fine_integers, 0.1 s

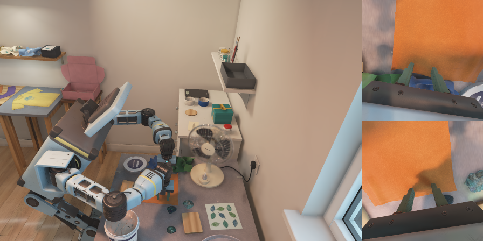R 564 -151 24, 0 6 -100, 100 0 0, 44. L 564 46 24, 0 -7 -100, -100 1 0, 44. Base. Camera 631 -1145 1129, 0 86 -52, 100 3 6
56374,-15078,2415,-21834,-21938,-708,4363,56364,4601,2393,21809,-21955,719,4421,0,0,0

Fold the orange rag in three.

56382,-15052,1389,-21849,-21945,-710,4363,56293,4508,1373,21850,-21989,691,4421,-14,1,0
